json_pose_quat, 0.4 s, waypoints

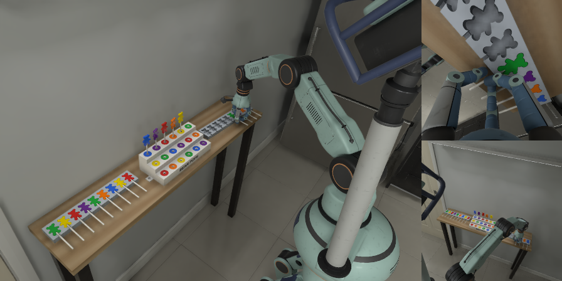R 568 -276 18, -1 0 -100, 37 -93 0, 12, tips 0 -17 146, -6 -4 134, -15 9 147. Base. Camera -58 828 908, 44 -63 -64, -77 -63 9
{"arm": {"position": [0.568, -0.276, 0.018], "rotation": [0.000, 0.983, 0.186, -0.003], "gripper": 0.012, "thumb": [0.000, -0.017, 0.146], "index": [-0.006, -0.004, 0.134], "middle": [-0.015, 0.009, 0.147]}, "base": [0.000, 0.000, 0.000]}

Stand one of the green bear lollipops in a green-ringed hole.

{"arm": {"gripper": 0.000, "thumb": [0.000, -0.001, 0.142], "middle": [-0.003, 0.001, 0.142]}}
